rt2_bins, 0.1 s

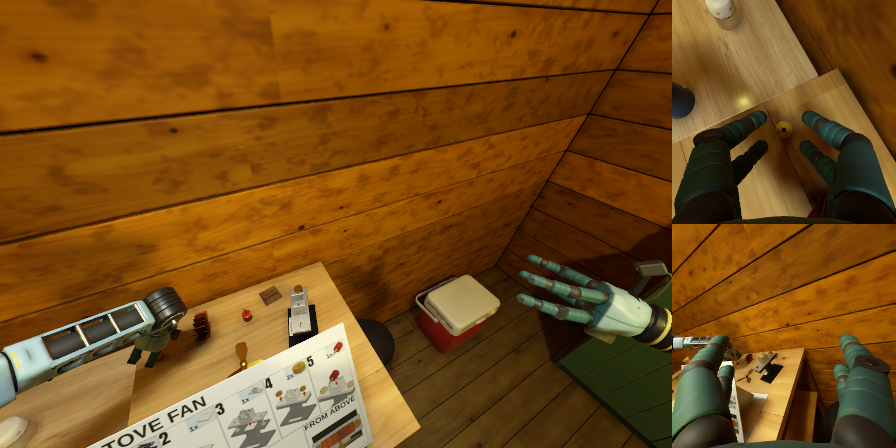R 438 -327 370, 60 80 -7, 73 -58 -37, 112, tips 19 -66 131, 19 66 131, -19 66 131, -19 -66 131. L 395 514 63, -4 53 -85, 100 7 0, 36, tips 19 26 132, 19 -26 131, -19 -26 131, -19 26 131. Base. Camera 138 6 713, 78 5 -62, 7 -100 0

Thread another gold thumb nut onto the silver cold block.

0 128 128 128 128 128 128 0 128 128 128 128 128 128 128 128 128 128 128 128 128 131 122 128 128 128 174 128 128 128 128 128 128 128 128 128 128 128 128 128 128 128
